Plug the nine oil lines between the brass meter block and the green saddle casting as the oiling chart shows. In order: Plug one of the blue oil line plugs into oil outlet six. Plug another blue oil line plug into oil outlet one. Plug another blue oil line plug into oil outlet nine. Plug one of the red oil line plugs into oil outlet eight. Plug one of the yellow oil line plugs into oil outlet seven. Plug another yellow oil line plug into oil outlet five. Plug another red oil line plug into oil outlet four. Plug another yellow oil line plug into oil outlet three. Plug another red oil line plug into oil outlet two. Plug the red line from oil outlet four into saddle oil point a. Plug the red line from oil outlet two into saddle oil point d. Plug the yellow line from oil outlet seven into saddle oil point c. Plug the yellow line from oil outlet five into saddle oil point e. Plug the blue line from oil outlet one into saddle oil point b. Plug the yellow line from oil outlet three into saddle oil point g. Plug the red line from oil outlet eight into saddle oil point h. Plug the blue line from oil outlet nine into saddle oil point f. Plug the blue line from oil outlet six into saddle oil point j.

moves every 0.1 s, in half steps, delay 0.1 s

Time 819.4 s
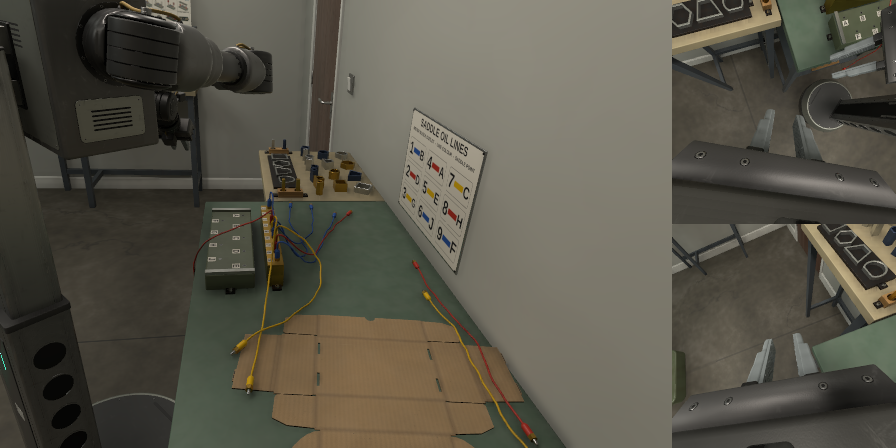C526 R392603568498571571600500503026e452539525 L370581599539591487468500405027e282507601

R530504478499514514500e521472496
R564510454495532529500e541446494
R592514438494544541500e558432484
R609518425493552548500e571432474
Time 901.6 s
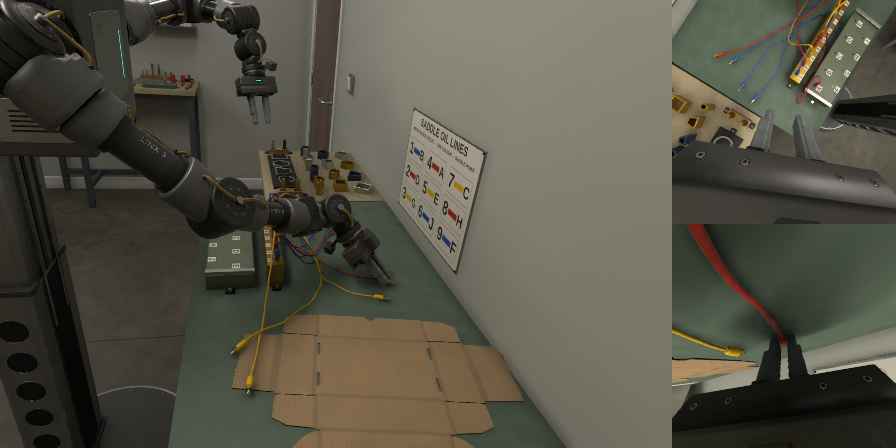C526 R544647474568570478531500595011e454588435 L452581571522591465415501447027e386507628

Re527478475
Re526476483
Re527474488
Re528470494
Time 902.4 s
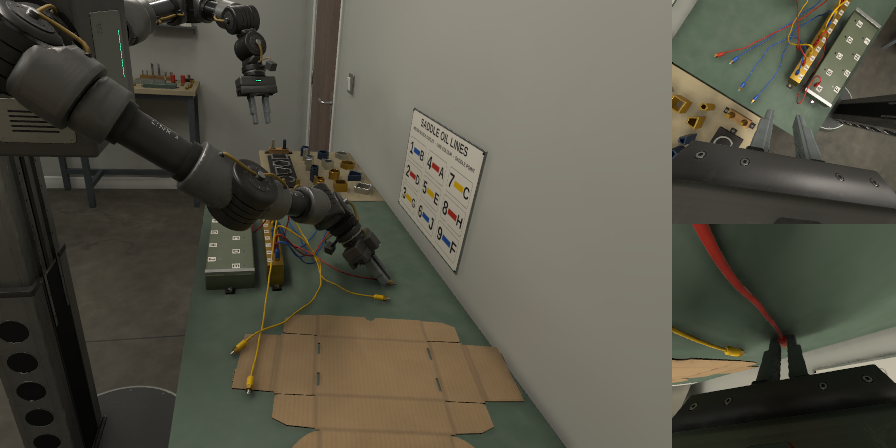C526 R544647474568570478531500595011e466577429 L452581571522591466415501447027e386507628

Re516462528
Re513464533
R500502500e510464536
R500480500e516464515
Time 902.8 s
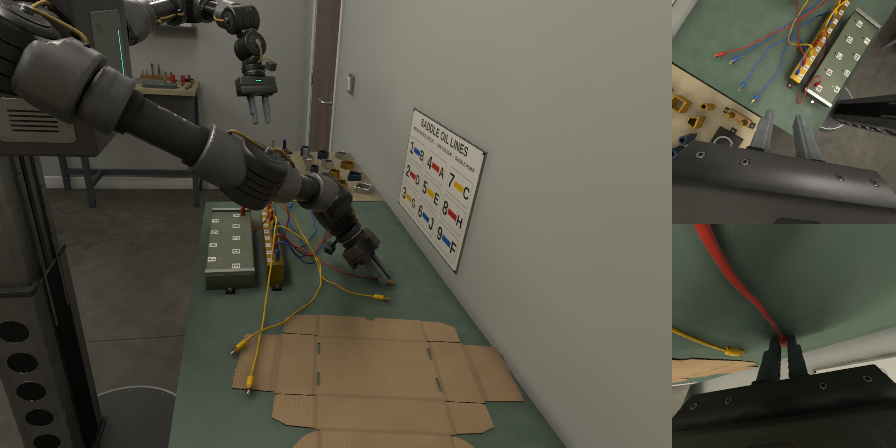C526 R544647474568570479530500595011e469569435 L452581571522591466415501447027e386507628

R500446500e524464486
R486420515492488507500e527458478
R462412539483472515500e522454494
R443424557475458519500e512458517
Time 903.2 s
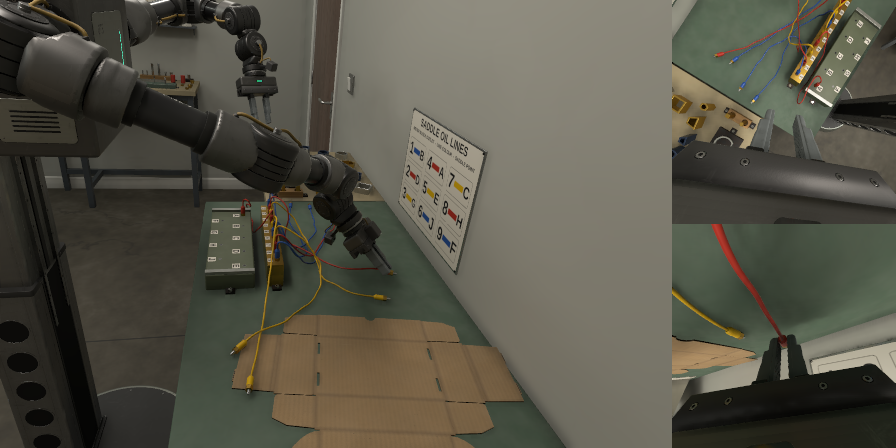C526 R543638475567572480527503596011e474561434 L452581571522591465415500447027e386507628

R432442571470448522500
R427456577467444523500
R426460579468442521500e496460550
R424460578471440521500e496456550
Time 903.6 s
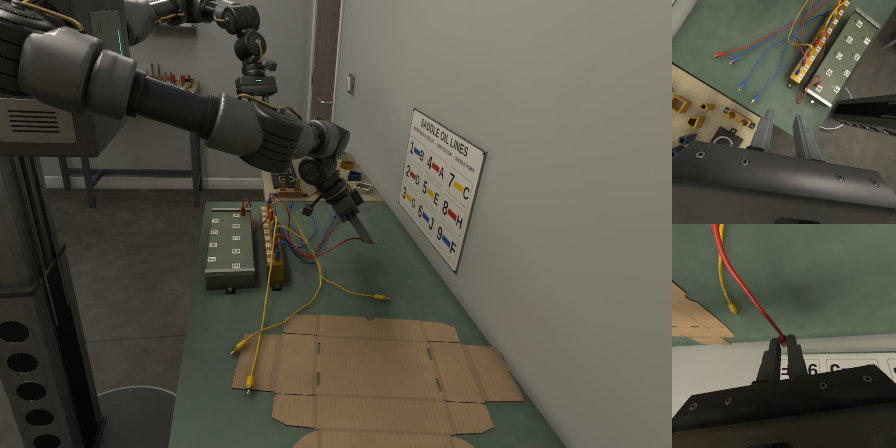C526 R529625489561578487489525596011e476553439 L452581571522591465415501447027e386507628

R425458573472440519500e496450548
R422458576474438517500e493440551
R424458578476436514500e491432551
R429462571480442512500e489430547
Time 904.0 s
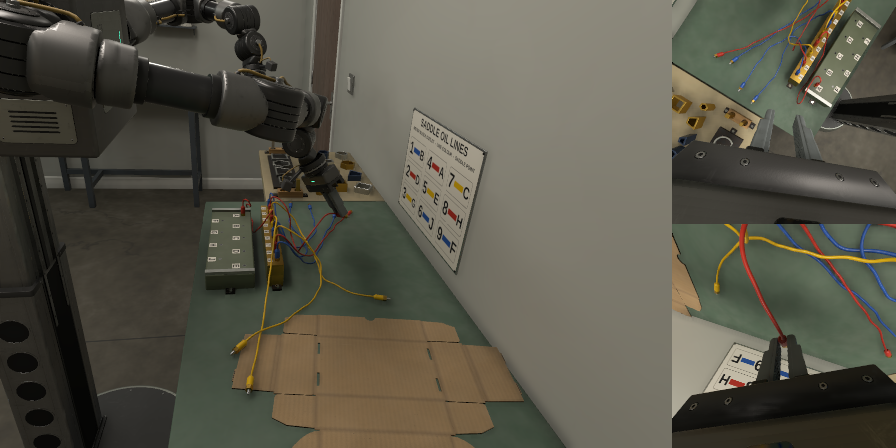C526 R512617504554584496445539574011e474542450 L452581571522591466415501447027e386507628

R439468562484450510500e485430545
R453476547487460507500e486444535
R467482533491470505500e486456527
R477488523495480503500e491470518
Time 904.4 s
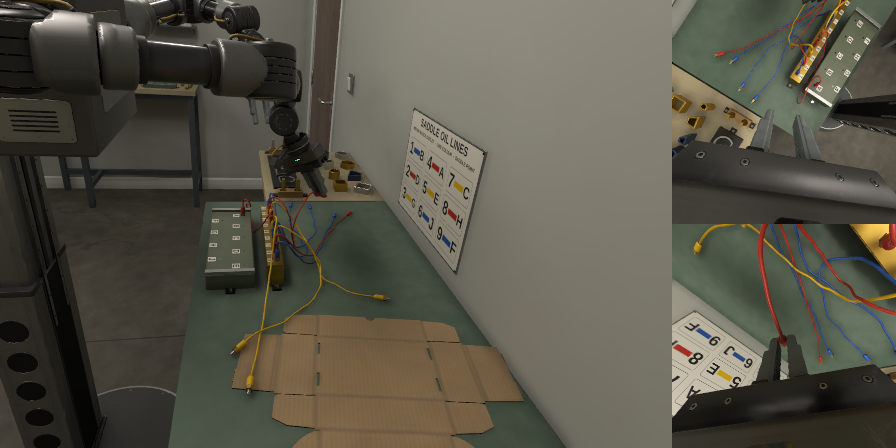C526 R499610517548588503420542542011e471528459 L452581572522591465415500447027e386507628

R486492512498488503500
R493494505499494502500
R499500502
hold
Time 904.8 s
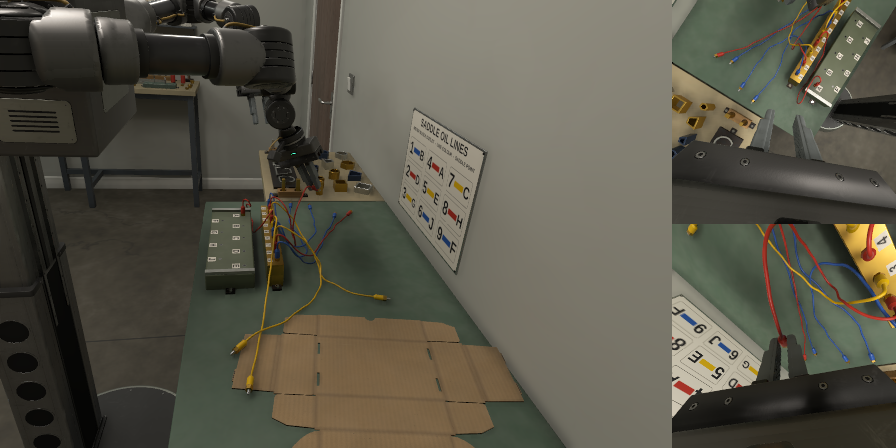C526 R496608521546589506415542532011e470524461 L452581571522591465415501447027e386507628

hold
hold
B500500495
B500500483
B500500469
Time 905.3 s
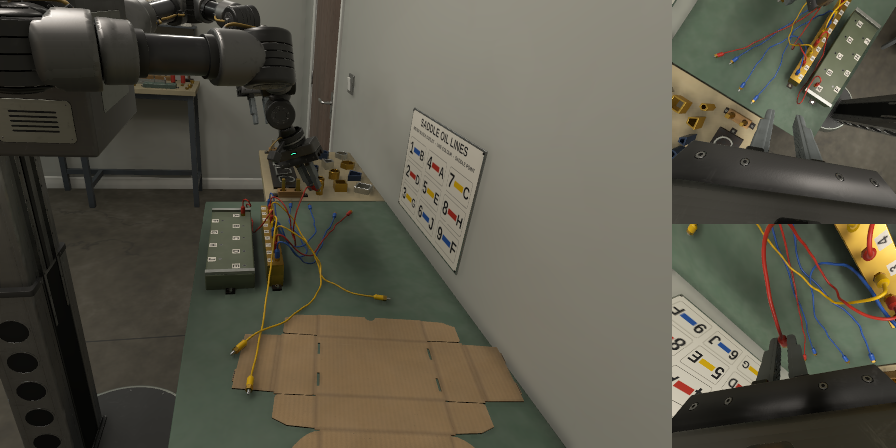C526 R496608520546589506415542532011e470524461 L452581571522591465415501448027e386507628

R504500495 L504500495 B500500456
R503500492 B500500445
L503498492 B500500437
L501498496 B500500431
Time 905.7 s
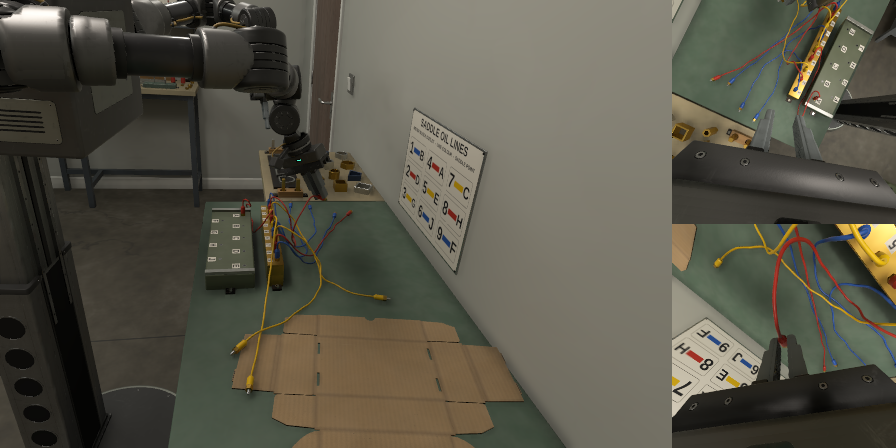C526 R501608503546589500420542543011e468524447 L465581559517591463409500459027e406507624

R498498499 B500500428
B500500429
B500500433
B500500439
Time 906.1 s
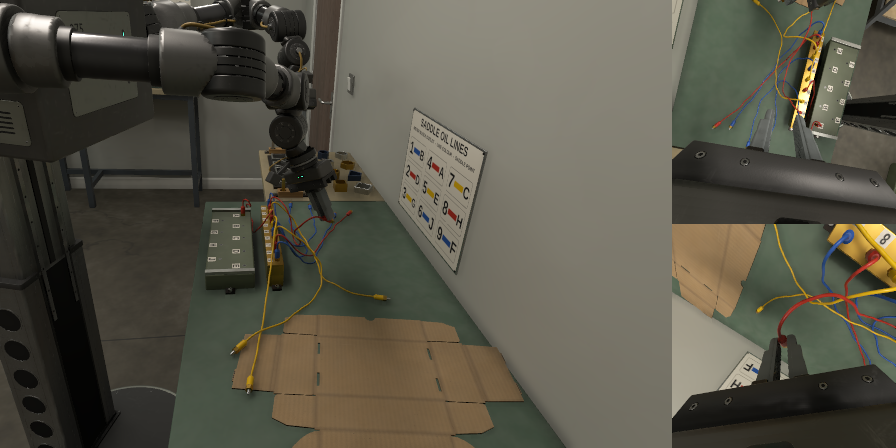C526 R505608471545589490431542559011e461524424 L481581534509591460402500479027e438507610

B500500449
B500500462
B500500475
R499500504 L498500506 B500500490
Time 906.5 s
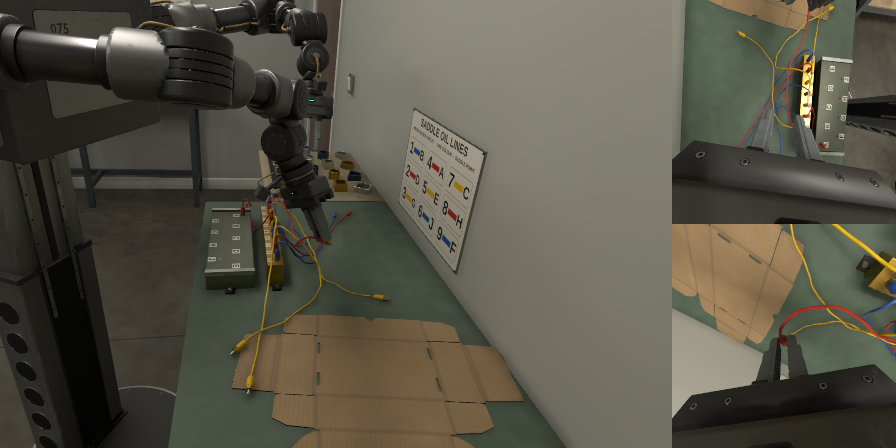C526 R503608448543589483441541570011e452524409 L490581513502591459400500495027e460507596

R499500507
hold
L499500502
hold
